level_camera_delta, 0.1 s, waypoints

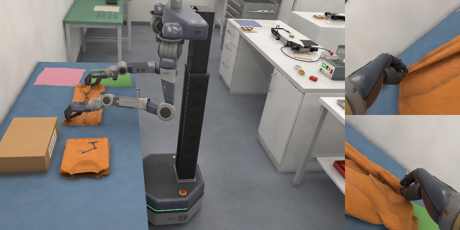R -452 894 1751, -50 86 -7, -86 -50 -12, 0, tips 12 49 120, 23 56 126, 3 58 126, -13 50 122, -28 51 109. L -468 901 1392, -50 87 -3, 86 50 5, 0, tips 15 -52 120, 26 -55 125, 4 -56 125, -12 -50 122, -28 -53 109. Base. Camera 1727, 4 52 85, 100 -7 0

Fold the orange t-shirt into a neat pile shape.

R501500500499500503500t507528483i497478490m502487494r500501500l500501500 L502502498500500503500t505475484i494518492m501511495r500500500l500499500 B500500500
